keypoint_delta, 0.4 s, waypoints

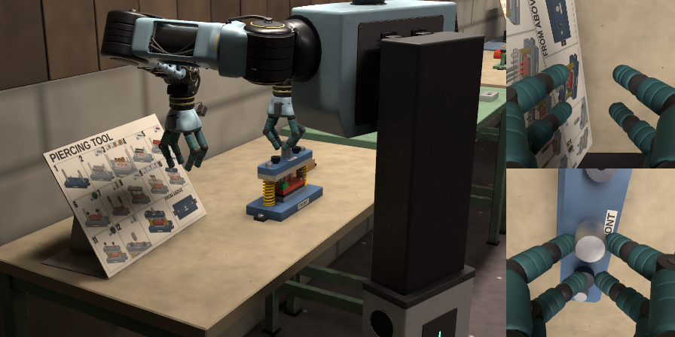R 78 485 1756, 0 100 0, 92 0 -40, 21, tips 18 -19 131, 19 18 131, -19 11 129, -19 -11 129. L -170 476 1568, 0 100 0, 85 0 -53, 34, tips 18 25 131, 19 -25 131, -19 -25 131, -19 25 131. Base. Camera 665, 0 30 95, 100 1 0

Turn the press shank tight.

R489501515535499509465499490t501504499i500496499m500503501r500497501 L500500500497500502504500498t500500500i500501500m500501499r500499500 B500500500
